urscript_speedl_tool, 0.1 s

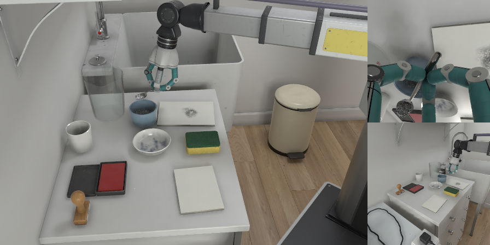R -87 623 1005, -20 97 -13, 77 7 -64, 4, tips 0 -14 132, 5 4 132, -8 5 132. Camera 699, -1 60 80, 100 1 0

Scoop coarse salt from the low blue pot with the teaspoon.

speedl(in_tool([-0.011, 0.009, 0.003, 0.02, 0.01, 0.09]), a=5)
rq_move(255)
set_thumb([0.000, 0.000, 0.000])
set_index([0.000, 0.000, 0.000])
set_middle([0.000, 0.000, 0.000])
